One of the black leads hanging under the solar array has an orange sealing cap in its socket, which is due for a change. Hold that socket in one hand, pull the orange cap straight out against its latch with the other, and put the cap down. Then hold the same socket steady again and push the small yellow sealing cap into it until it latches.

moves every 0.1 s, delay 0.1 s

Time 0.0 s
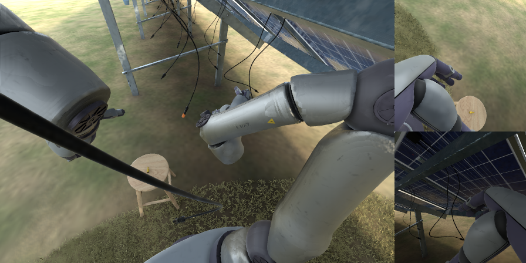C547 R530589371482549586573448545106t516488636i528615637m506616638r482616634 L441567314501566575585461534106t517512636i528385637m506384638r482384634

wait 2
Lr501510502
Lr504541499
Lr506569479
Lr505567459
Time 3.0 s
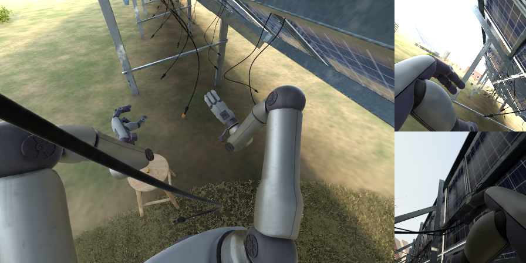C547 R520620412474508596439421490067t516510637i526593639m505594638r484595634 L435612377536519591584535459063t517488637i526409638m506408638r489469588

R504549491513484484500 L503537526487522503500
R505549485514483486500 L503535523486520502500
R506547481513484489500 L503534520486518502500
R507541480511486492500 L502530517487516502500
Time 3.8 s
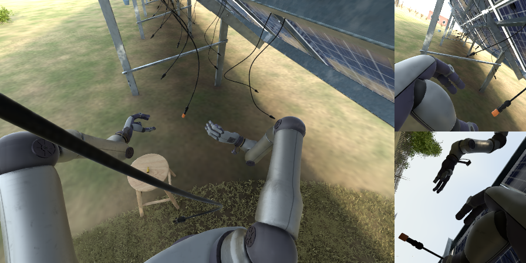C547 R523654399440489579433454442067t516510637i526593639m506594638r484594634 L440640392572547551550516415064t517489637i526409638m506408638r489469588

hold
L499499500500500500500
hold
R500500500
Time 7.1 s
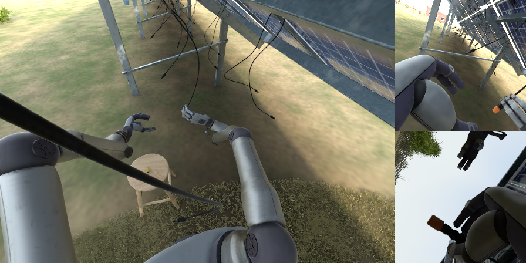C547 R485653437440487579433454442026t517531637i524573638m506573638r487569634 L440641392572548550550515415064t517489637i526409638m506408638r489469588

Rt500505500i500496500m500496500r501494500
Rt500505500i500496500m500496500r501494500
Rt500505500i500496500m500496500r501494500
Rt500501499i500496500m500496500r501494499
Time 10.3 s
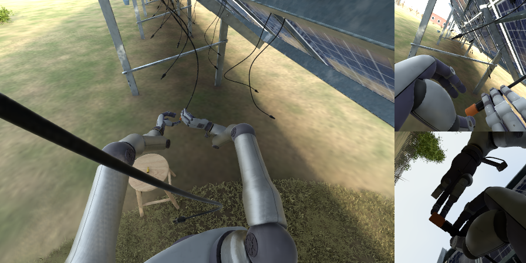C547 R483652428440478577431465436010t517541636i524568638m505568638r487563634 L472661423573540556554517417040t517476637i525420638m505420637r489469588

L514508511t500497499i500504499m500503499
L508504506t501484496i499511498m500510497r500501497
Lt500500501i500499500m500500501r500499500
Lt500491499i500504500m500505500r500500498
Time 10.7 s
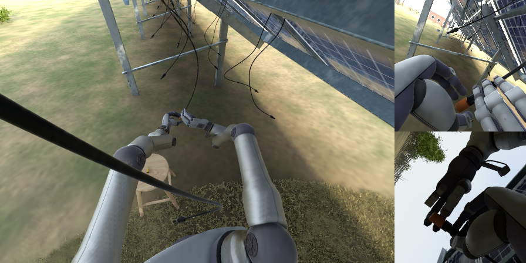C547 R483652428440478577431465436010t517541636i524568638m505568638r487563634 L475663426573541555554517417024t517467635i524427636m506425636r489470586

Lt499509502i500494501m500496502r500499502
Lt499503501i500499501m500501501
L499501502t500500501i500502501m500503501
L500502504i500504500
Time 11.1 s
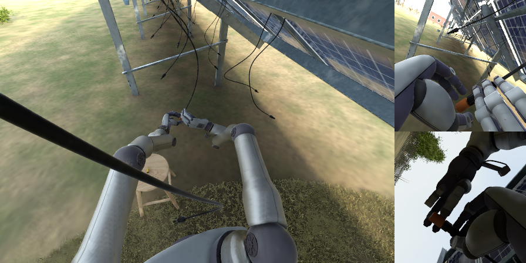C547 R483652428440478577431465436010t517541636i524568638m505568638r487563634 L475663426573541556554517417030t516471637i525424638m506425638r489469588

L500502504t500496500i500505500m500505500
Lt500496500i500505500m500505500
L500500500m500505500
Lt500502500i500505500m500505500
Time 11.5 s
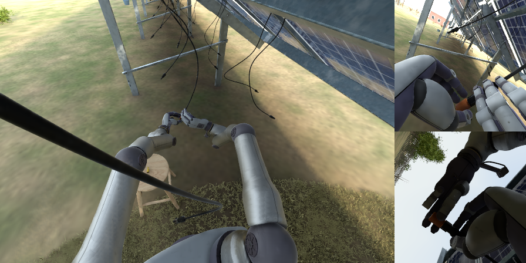C547 R483652429440478577431465436010t517541636i524568638m506568638r487563634 L475663427573541555554517417019t517467637i524431638m506432638r489469588

Li500505500m500505500
Li500505500m500505500
Li500505500m500505500
Li500505500m500503500
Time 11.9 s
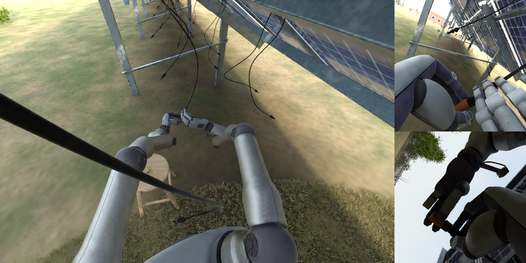C547 R483653428440478577431465436010t517541636i524568638m506568638r487563634 L475663427573541556554517417016t517469637i524436638m505437638r489469588

Li499506499m500500499
Lt501484496i499508497m500508496r500501498
Lt503467488i499515493m500516491r500502495
Lt505457480i498521489m500521488
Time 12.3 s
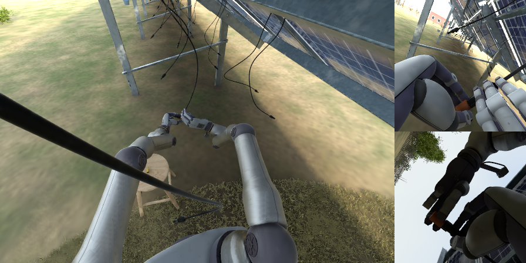C547 R483653428440478577431465436010t517542636i524568638m505568638r487563634 L475663427573541556554517417012t517467636i523439638m505439637r489470586

Lr500501495
Lt505458480i498522489m500521488r500501495
Lr500501495
Lr500501495
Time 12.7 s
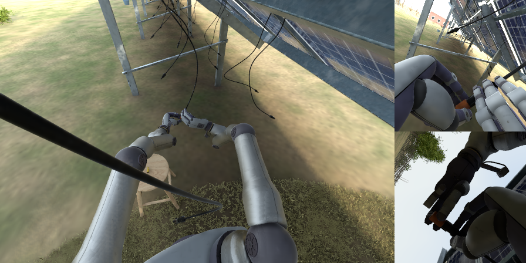C547 R483653429440478577431465436010t517542636i524568638m505568638r487563634 L475663427573541556554517417011t517466636i523439637m506440637r489472580

Lr500501495
Lr500501495
L499502500r500500495
L498504500
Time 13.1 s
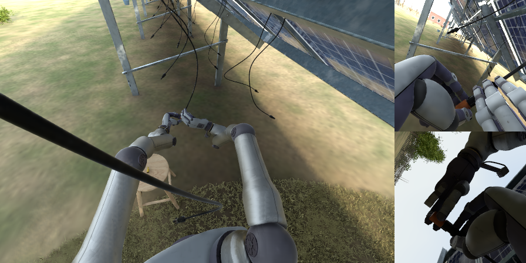C547 R483653428440478577431465436010t517542636i524568638m506568638r487563634 L475663427573541556554517417011t517466636i523439637m505440637r489473573

L497506499
Rt504534483i498478491m500487494 L496507499
Rt504537481i498475490m500486494 L496509499499499500500
Rt505541477i498473488m500485493 L495510499
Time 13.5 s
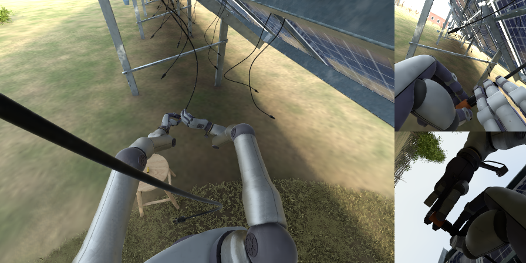C547 R482654428440479577431465436010t518542636i524568638m505568638r487563634 L475665427572540556554517418010t518466636i523439637m505440637r489472571

Rr500499500 L495512498
Rr500498500 L494514498
L494515498
L494513499
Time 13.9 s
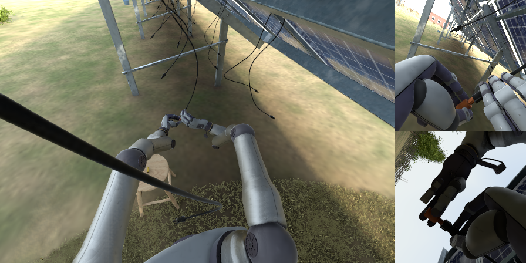C547 R483652429440478577431465436010t518542636i524569638m506568638r487563634 L473669426572541556554516418010t518466636i523439637m506440637r489472571

Rt504535482i498476490m500486494 L496507500
Rt503529487i498479492m500488495 L496508499
L496509499
L495510499t503458480r500500499
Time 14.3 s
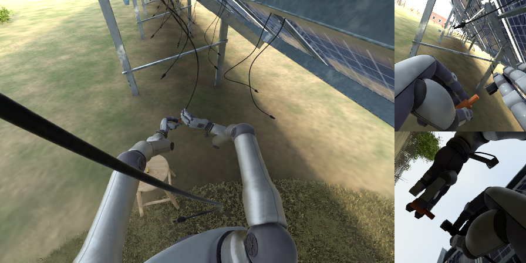C547 R483652429440478577431465436010t518542636i524569638m505568639r487562634 L471673426572541556554517418010t518466636i523439637m505440637r489472571

L496510499
L496508499
hold
hold
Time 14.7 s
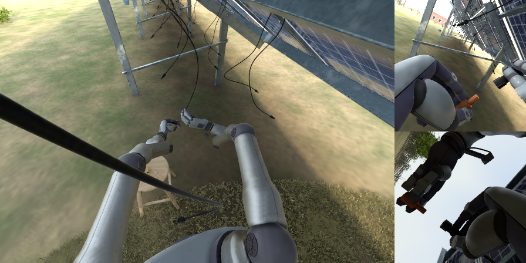C547 R483652429440478577431465436010t518542636i524569638m505568639r487562634 L469676425572541556554516418010t518466636i523439637m505440637r489472571

hold
L491504492501496503500t501464484i499518492m500518490
L481509482501491507500t500469488i499515494m500515492
L472514474499486511500t500473490i499513495m500513493
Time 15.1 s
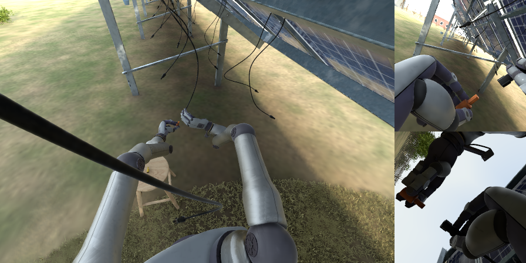C547 R483652428440478577431465436010t518542636i524569638m506568639r487562634 L465678422566543561559520422011t517466636i523439638m506440638r489472570

L466517468497482514500t499475491m500512493
L462519464494481516500t499478493i499512496m500512494
L461519465491481516500t499479493m500511494
L460519465488482516500t499480494i499511496
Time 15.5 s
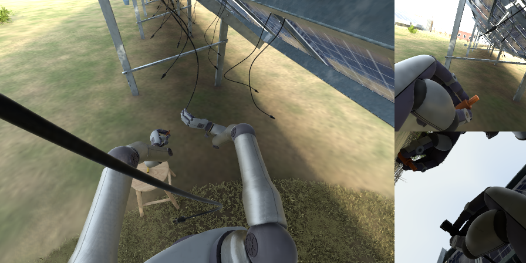C547 R483652428440478577432465436010t518542636i524569638m505568639r487562634 L450685410541557571571528435012t517467636i523439638m506440638r489472570

L460519466485483515500i499510496m500510495
L459519466482484513500
L459519467480486512500t500480494i499509496
L459520467478488510500
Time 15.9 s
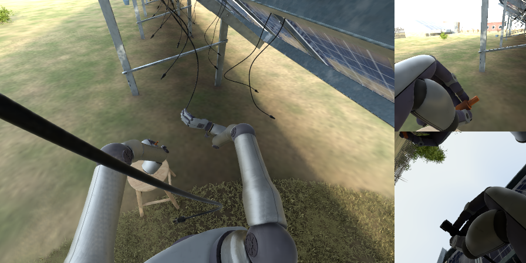C547 R483652428440478577432465436010t518542636i524569638m505568639r487562634 L429695393508580559579531448012t516467637i523439638m506440638r489472570

L459520468476490507500
L458519468475492504500
L458518470475494502500
L461517473476496499500
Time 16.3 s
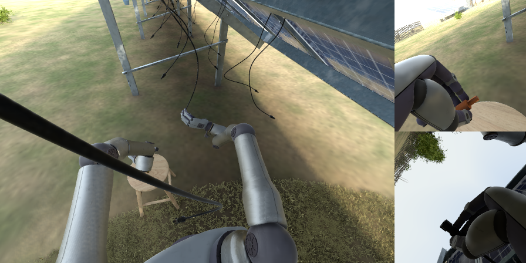C547 R483652428440478577431465436010t518542636i524569638m506568639r487562634 L411704378495596528584519449012t516467637i523439638m505440638r489472570

L465516476478498497500
L471513480483500497500
L478510485487500497500
L488505491493500498500
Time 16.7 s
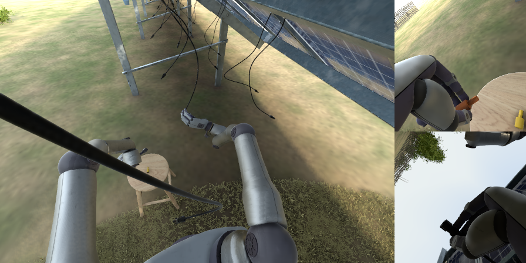C547 R483652428440478577431465436010t518542636i524569638m505568639r487562634 L399709369498600504585504448012t516467637i523439638m505440638r489472570

hold
hold
Lt500481494i499508497
L500502500499500500500
L499511500
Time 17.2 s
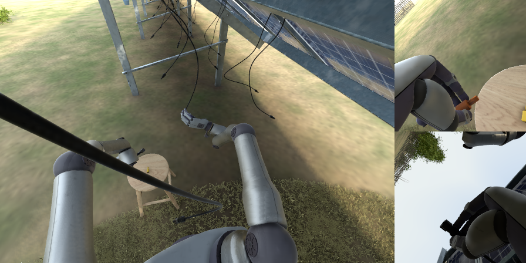C547 R483652429440478577431465436010t518542636i524569638m506568639r487562634 L398710367500600500585500448012t516467637i523439638m506440638r489472570

L499522500
L499531500
L499536501
L499538501
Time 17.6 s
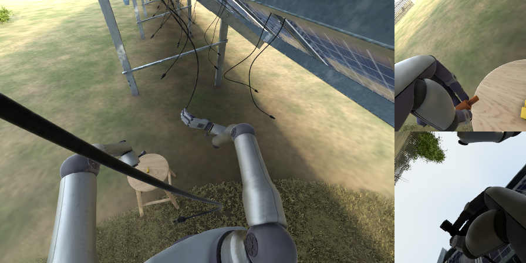C547 R483653429440478577431465436010t518542636i524569638m505568639r487562634 L397720367500600499585500448012t516467637i523439638m506440638r489472570

L499536501
L500532501
L500528500
L499525500
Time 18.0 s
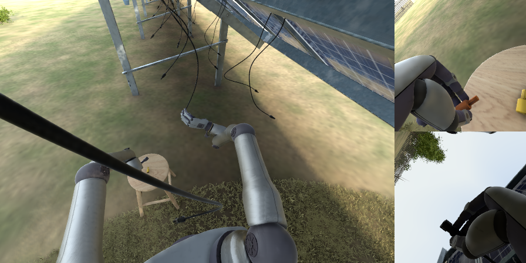C547 R483652428440478577431465436010t518542636i524569638m505568639r487562634 L397735368500600499585500448012t516467637i523439638m505440638r489472570

L499521501
L500517501
L500514500
L500508500
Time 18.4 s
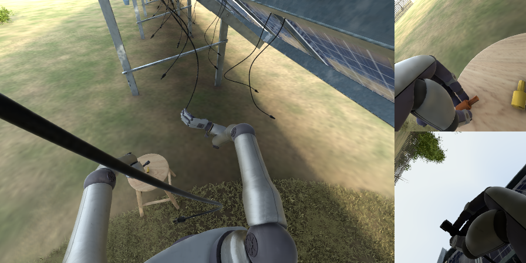C547 R483652428440478577431465436010t518542636i524569638m506568639r487562634 L397744368500600499585500448012t516467637i523439638m505440638r489472570

hold
hold
hold
L500501500
L500502500
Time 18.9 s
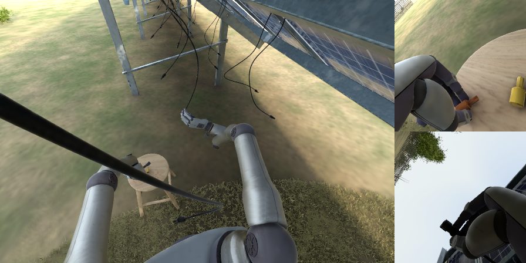C547 R483652429440478577431465436010t518542636i524569638m506568639r487562634 L397745368500600500585500448012t516467637i523439638m505440638r489472570

L500504500
L500504500
L500504500
L500500500
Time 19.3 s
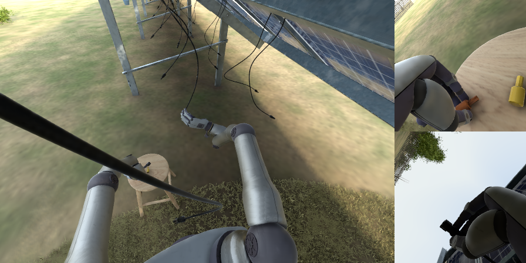C547 R483652428440478577431465436010t518542636i524569638m505568639r487562634 L397746368500600500585500448012t516468637i523439638m506440638r489472570

hold
hold
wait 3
Lt501486496i500505498m500507496
Lt500496499i500502499m500502499
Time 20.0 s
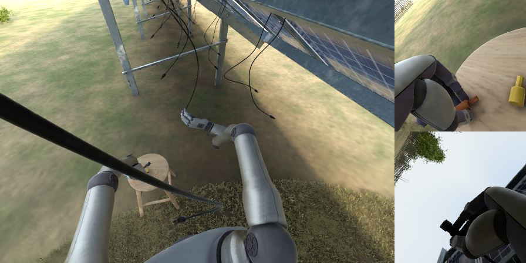C547 R483652429440478577431465436010t518542636i524569638m506568639r487562634 L397746368500600500585500448012t516467637i523439638m506440638r489472570

Lt500501500i500499500m500499500
Lt499502500i500499500m500499500
Lt500502500i500498500m500498500
Lt500502500i500498500m500498500
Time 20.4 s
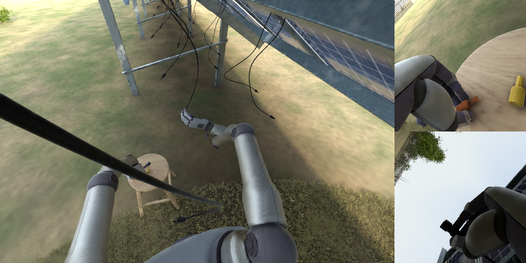C547 R483652429440478577431465436010t518542636i524569638m505568639r487562634 L397746368500600500585500448016t516470637i523437638m505438638r489472570

Lt500505500i501492500m500491500r500500504
Lt500510500i501486500m500484500r500499510
Lt500509500i501487500m500486500r500499511
Lm500490500r500498510
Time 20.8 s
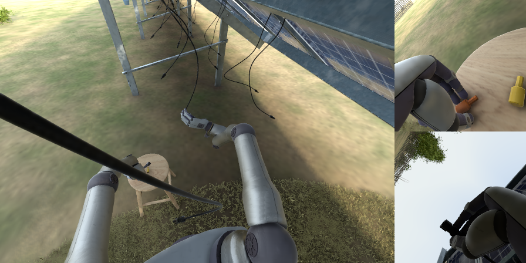C547 R483652429440478577431465436010t518542636i524569638m505568639r487562634 L397746368500600500585500448035t516477637i525426638m505426638r489472577

Lt500501500m500496500r500498508
Lt500498500i500499500m500499500
Lt500497500r500499503
Lt500497500
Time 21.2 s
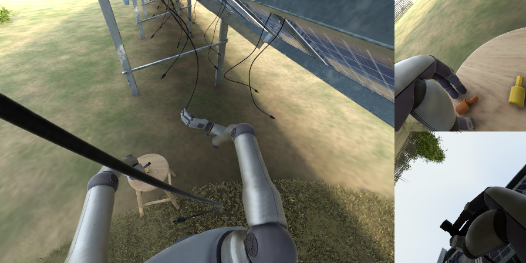C547 R483652429440478577431465436010t518542636i524569638m506568639r487562634 L397746368500600500585500448041t516478637i525421638m505420638r489470587

Lt500497500
hold
Lr500500501
L500498500
L500488500501500500500t500495499i500502499m500503499r500500499
L503479501502498500500t501491498i500505499m500505498r500501496
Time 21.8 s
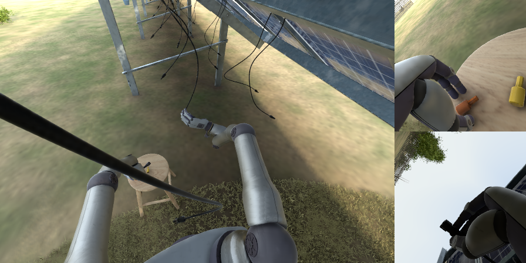C547 R483652429440478577431465436010t518542636i524569638m505568639r487562634 L397745368500600500585500448039t516476637i525421638m505420638r489470588

L509479505506492499500t501488498i499507499m500507498r500502495
L516486509510486499500t500504501i500499501m500499501r500499502
L520493511513483499500
L522498512514481499500
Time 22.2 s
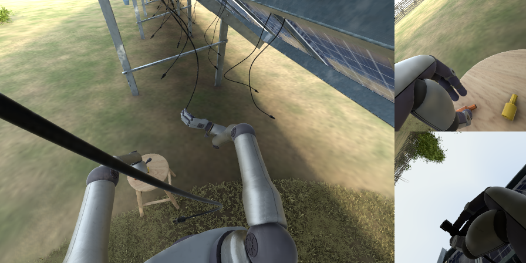C547 R483652429440478577431465436010t518542636i524569638m505568639r487562634 L402738371500599511592504461029t517470636i525424638m506424637r489470586

L522501512513481499500i500498500
L521501512513482499500
L519503511512484499500
L517506509510487499500
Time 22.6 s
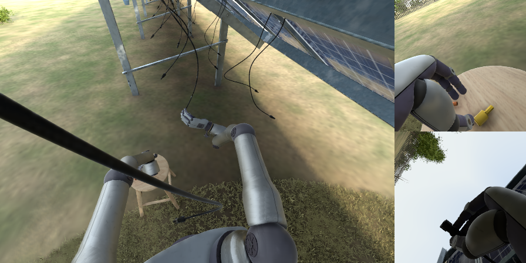C547 R483652428440478577431465436010t518542636i524569638m505568639r487562634 L411738377495595532599508492037t517475637i525421638m505422638r489469588

L511512506507491499500
L506516504504494499500
L502515502502497500500
L501512500
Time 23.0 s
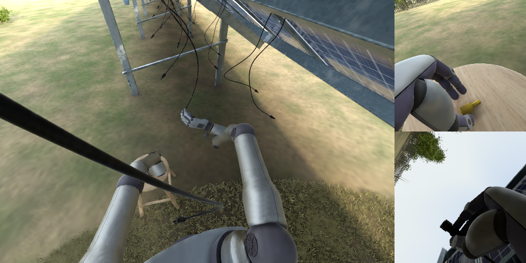C547 R483652429440478577431465436010t518542636i524569638m506568639r487562634 L415743380493592538600507502037t517475637i525421638m505422638r489469588

L500507500
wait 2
Lt500499500m500501500
Lt500495500i500505500m500505500
L499499500500499500500
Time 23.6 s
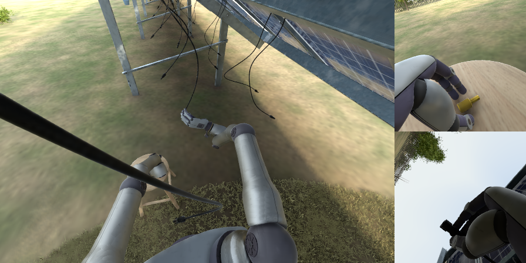C547 R483652429440478577431465436010t518542636i524569638m505568639r487562634 L415745380493592538600507502036t517475637i525422638m505423638r489469588

Lt500495500i500505500m500505500
Lt500496500i500505500m500505500
Lt500496500i500505500m500505500
Lt500496500i500505500m500505500
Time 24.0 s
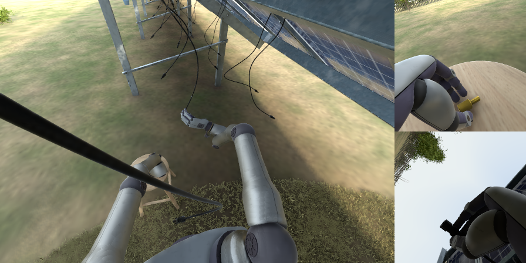C547 R483652429440478577431465436010t518542636i524569638m506568639r487562634 L414745380492592538600507503023t517469637i524429638m506430638r489469588

Lt500496500i500505500m500505500
Lt500496500i500505500m500505500
Lt500496500i500505500m500505500
Lt499500500i500505500m500501500
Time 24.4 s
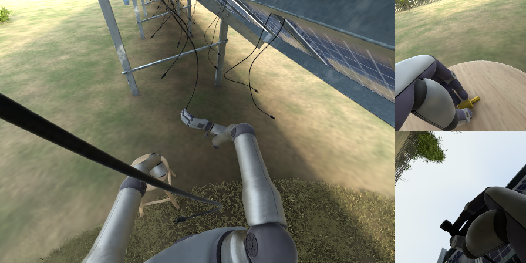C547 R483652428440478577431465436010t518542636i524569638m506568639r487562634 L414745380492592538600507503013t517464637i524435638m505435638r489469588

Lt500497499i500501499m500501499r500501499
Lt500492498i500502499m500503498r500501496
L500501500t501488496i500503498m500505497r500502495
Lt501490497i500504498m500505498r500501495
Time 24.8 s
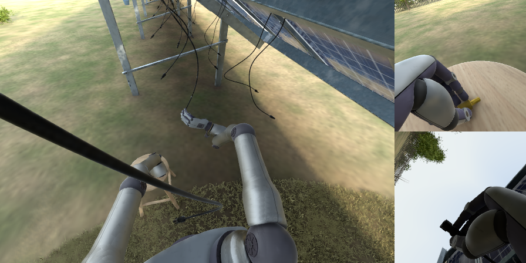C547 R483652428440478577431465436010t518542636i524569638m505568639r487562634 L415745380492592538600507503011t517463637i524436638m506436638r489470586

Lt501490497i500506498m500506498r500501495
Lr500501495
Lr500501495
Li500504499r500501495
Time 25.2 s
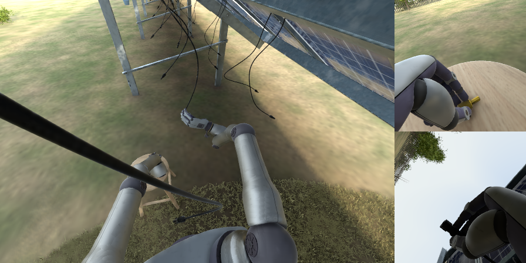C547 R483652429440478577431465436010t518542636i524569638m505568639r487562634 L414745380492592538600507503009t517462636i524437637m506436638r489471579

Lr500501495
L500500500500501500500t500492498r500501495
L499500500500506500500t500493498m500505498r500500495
L499500498500512500500t500494498i500503499m500504498
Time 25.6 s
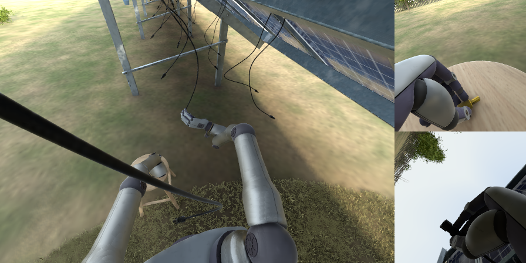C547 R483652429440478577431465436010t518542636i524569638m505568639r487562634 L414745380493592538600507501009t517462636i524436638m506437638r489473573

L499500497500516500500
L499500497500518500500i500502499
L499500497500518500500t499495499r500499501
L499500497500518500500
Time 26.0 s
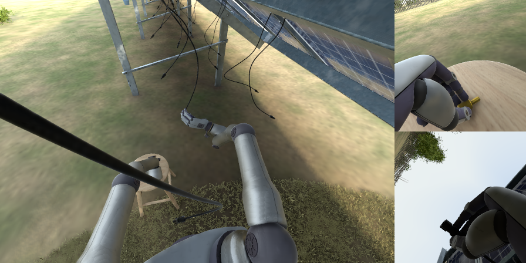C547 R483652428440478577431465436010t518542636i524569638m505568639r487562634 L414745379502592539597507477010t517463636i524436637m506436638r489472571

L499500497499519501500i500502500r500499502
L500501498498518501500m500503499r500500502
L500501499494516502500r500500502
L500502500490513504500
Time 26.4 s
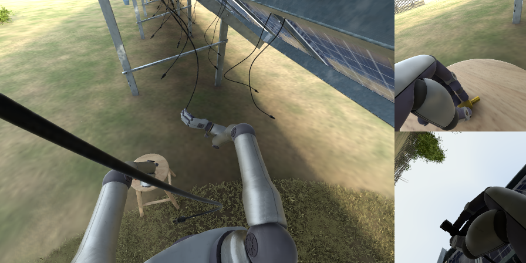C547 R483652428440478577431465436010t518542636i524569638m505568639r487562634 L415745378511593536589507455010t517463637i524436638m506437638r489471573

L501502501486508506500m500504498r500500501
L502503501485504506500t499496499
L503504502485502505500
L504504502487500505500
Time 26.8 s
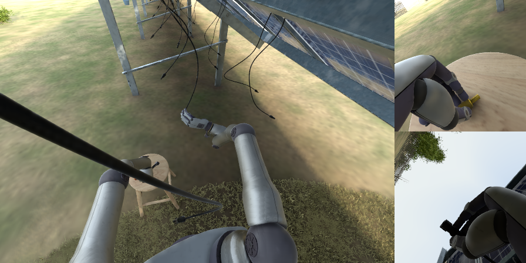C547 R483652428440478577431465436010t518542636i524569638m506568639r487562634 L414745378506599516581504442010t517463637i524436638m505437638r489471574

L504505501489500504500
L504506500491500503500
L504506498494500501500
hold
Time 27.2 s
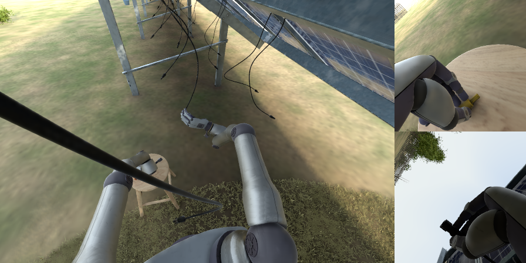C547 R483652429440478577431465436010t518542636i524569638m505568639r487562634 L414744378500600502581501442010t517463637i524436638m505437637r489471574

hold
L502504499t500497499i500502499m500501499r500500501
L501501499t500499500i500501500m500501500
L500501499t500501500i500499500m500499500r500500499
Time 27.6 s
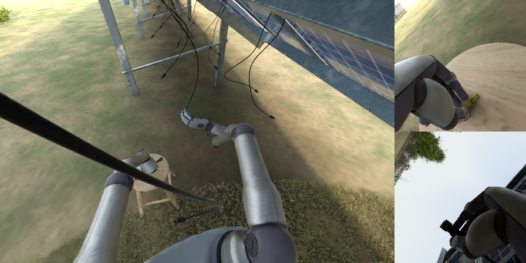C547 R483652429440478577431465436010t518542636i524569638m506568639r487562634 L414744378500600501581501442010t517463637i524436638m506437637r489471575

L501502499500498500500t500501500i500499500m500498500r500500499
L501503499500488500500t500502500i500498500m500497500
L502504499499479500500t500503500i500497500m500497500
L503504498499483499500t500506500i501493500m500493500r500500503
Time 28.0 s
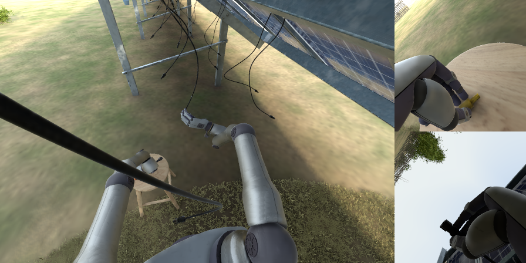C547 R483652429440478577431465436010t518542636i524569638m506568639r487562634 L414744378500600501585501447013t517464637i524434638m506435637r489471574

L502503498t500509500i501491500m500491500r500499508
Lt500506500m500492500r500499509
Li500497500r500498509
Lr500499506
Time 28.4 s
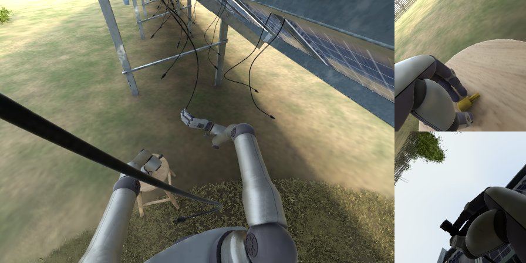C547 R483652428440478577431465436010t518542636i524569638m505568639r487562634 L415746377500600500592500460031t516472637i525425638m506425637r489471582

Lr500499504
Lt500496500i500503500m500502500r500500503
L500500501t500495500i500505500m500504500
L500500502t500495500i500505500m500504500r500500501
